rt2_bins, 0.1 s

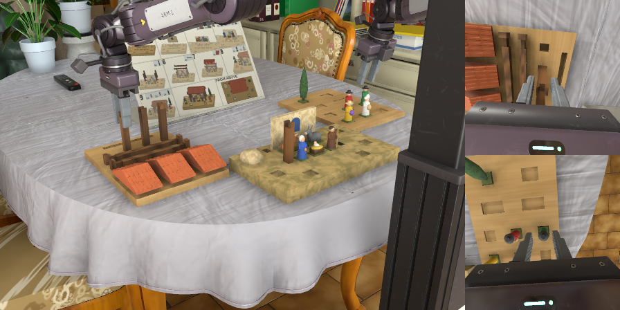R 396 -387 864, 26 0 -97, -2 -100 0, 35. L 524 316 866, 0 0 -100, 100 -1 0, 28. Base. Camera -487 718 1252, 74 -52 -42, -58 -81 -2

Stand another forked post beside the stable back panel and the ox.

0 128 128 128 128 128 128 175 128 128 126 128 128 128 189 128 128 128
